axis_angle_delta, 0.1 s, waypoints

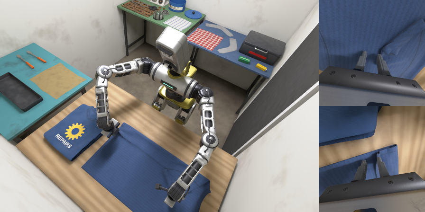R 469 -150 822, -28 0 -96, -96 0 28, 30. L 578 352 815, -8 0 -100, -100 0 8, 30. Base. Camera 792 313 1841, -53 -28 -80, -56 83 8

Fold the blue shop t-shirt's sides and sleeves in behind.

right position: 1.9 -0.1 0.2; rotation: -0.08 -1.00 0.00 6.1
left position: 1.5 -0.3 0.2; rotation: -0.01 -1.00 0.00 4.1
base: 0.0 0.0 0.0
